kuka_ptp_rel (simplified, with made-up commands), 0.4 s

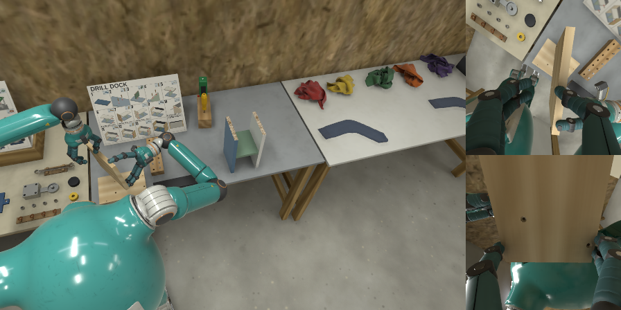R joints 11 50 -1 111 -38 85 -63, 281 -181 239, -27 96 2, -19 -4 -98, 126, tips 0 -71 147, 12 80 142, -12 80 142. L joints 118 21 -70 84 -70 95 19, 352 -113 316, -1 1 -100, 32 -95 -1, 35, tips 0 26 145, 12 -25 146, -12 -26 146. Torso joints 484. Base. Camera -437 -184 1235, 47 -35 -81, -52 -85 7

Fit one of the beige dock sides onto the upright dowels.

R: PTP_REL {A1 -1.20, A2 -5.30, A3 -2.65, A4 -3.31, A5 -4.73, A6 5.87, A7 -12.80}
R: GRIP(118.7)
R: SET_index({index_x 0.0, index_y -1.1, index_z 0.3})
R: SET_middle({middle_x 0.0, middle_y -1.0, middle_z 0.2})
L: PTP_REL {A1 -1.45, A2 -2.62, A3 -1.68, A4 -0.83, A5 -1.92, A6 -2.41, A7 1.39}
